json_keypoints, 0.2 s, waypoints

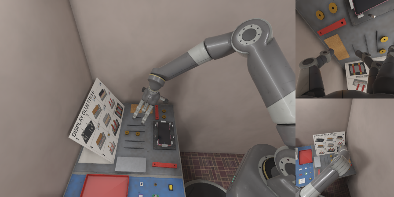R 708 -53 109, 23 -2 -97, -28 96 -9, 65, tips 0 -45 176, 30 125 157, 0 44 178, -30 125 157. Base. Camera 274 421 810, 49 -53 -70, -72 -70 3
{"arm": {"points": [680.2, -50.7, 225.9, 719.8, -94.0, 112.8, 696.0, -12.2, 105.5], "thumb": [0.0, -45.2, 175.7], "index": [30.3, 124.7, 156.8], "middle": [0.0, 43.6, 177.9], "ring": [-30.3, 124.9, 156.9]}, "base": [0.0, 0.0, 0.000]}

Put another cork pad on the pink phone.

{"arm": {"points": [721.7, -63.1, 224.1, 770.0, -98.3, 111.5, 726.1, -24.7, 102.6], "thumb": [0.0, -45.6, 175.8], "index": [30.3, 124.7, 157.6], "middle": [0.0, 43.9, 178.0], "ring": [-30.3, 124.6, 156.3]}, "base": [-0.1, 0.0, 0.000]}
